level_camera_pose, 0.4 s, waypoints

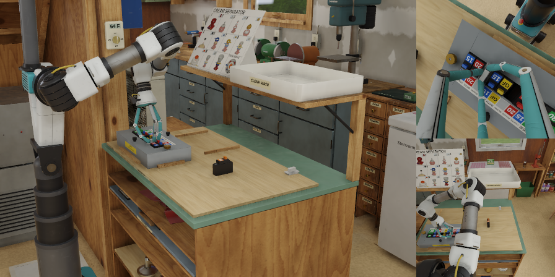R -232 604 1918, 16 95 -27, -47 31 83, 21, tips 0 -12 196, 17 -1 195, -21 -1 195. Base. Camera 1558, 0 30 95, 100 1 0
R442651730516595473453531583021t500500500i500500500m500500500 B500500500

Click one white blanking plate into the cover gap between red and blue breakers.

R443650728515595473453531583020t500499500i501500500m500501500
